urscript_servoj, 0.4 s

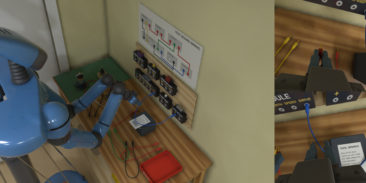R joints -28 30 95 -16 -91 21, 652 19 140, 61 1 -80, 3 -100 1, 22. L joints -9 21 108 -6 -94 8, 639 154 119, 57 1 -82, 3 -100 0, 10. Torso joints 593. Base. Camera -56 -1070 1437, 40 62 -68, 84 -54 0
servoj([-0.4871, 0.5291, 1.6649, -0.2740, -1.5945, 0.3617]) # right
rq_move(195) # right
servoj([-0.1486, 0.3656, 1.8829, -0.1001, -1.6420, 0.1371]) # left
rq_move(227) # left
set_torso([0.593])
set_base([0.000, 0.000, 0.0000])

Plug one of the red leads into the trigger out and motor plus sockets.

servoj([-0.5610, 0.5622, 1.4535, -0.2904, -1.4728, 0.4683]) # right
servoj([-0.0170, 0.3259, 1.9705, -0.0279, -1.6844, 0.0327]) # left
rq_move(255) # left
set_base([0.000, 0.000, 0.0001])
